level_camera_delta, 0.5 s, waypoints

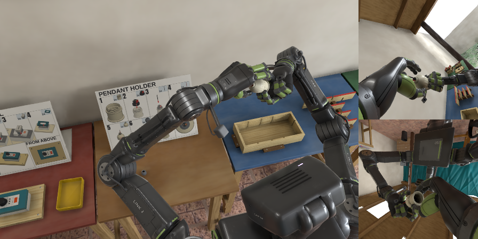R 213 599 559, -64 -61 -46, 5 57 -82, 28, tips 16 24 124, 24 68 126, 6 66 125, -10 43 55, -22 42 51. L 190 573 542, 63 61 47, -59 78 -21, 50, tips 15 -14 125, 23 -80 126, 6 -79 125, -10 -40 66, -22 -39 60. Base. Camera 1137, -4 80 60, 100 4 0

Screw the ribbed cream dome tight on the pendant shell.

R501500501578574556485t502527491i498485496m500489496r500500500l501499501 L501500500473475481499t500500500i500500500m500500500r500500500l500500500 B500500500
